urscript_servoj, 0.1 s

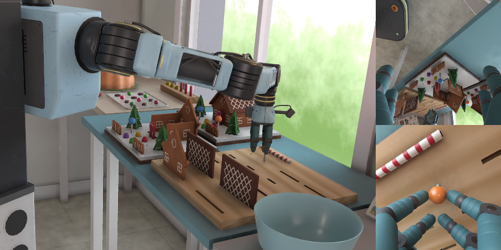R joints 72 46 -78 62 -100 83 -15, 574 -359 888, 0 0 -100, -87 -50 0, 22, tips 19 -20 131, 19 18 131, -19 7 131, -19 -12 131. L joints 112 79 -109 99 -63 78 31, 468 327 1044, 10 -43 -90, 98 22 1, 112, tips 19 66 131, 19 -66 131, -19 -66 131, -19 66 131. Torso joints 719. Base. Camera -704 -878 1352, 82 50 -29, 53 -84 6
servoj([1.2629, 0.7973, -1.3617, 1.0781, -1.7528, 1.4557, -0.2562]) # right
rq_move(206) # right
set_thumb([0.019, -0.020, 0.131]) # right
set_index([0.019, 0.018, 0.131]) # right
set_middle([-0.019, 0.007, 0.131]) # right
set_ring([-0.019, -0.012, 0.131]) # right
servoj([1.9593, 1.3748, -1.8998, 1.7357, -1.1033, 1.3598, 0.5359]) # left
rq_move(0) # left
set_thumb([0.019, 0.066, 0.131]) # left
set_index([0.019, -0.066, 0.131]) # left
set_middle([-0.019, -0.066, 0.131]) # left
set_ring([-0.019, 0.066, 0.131]) # left
set_torso([0.719])
set_base([0.000, 0.000, 0.0000])

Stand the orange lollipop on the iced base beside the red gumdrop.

rq_move(245) # right
set_thumb([0.019, -0.016, 0.130]) # right
set_index([0.019, 0.012, 0.130]) # right
set_middle([-0.019, 0.005, 0.130]) # right
set_ring([-0.019, -0.008, 0.130]) # right
set_base([0.000, 0.000, -0.0001])
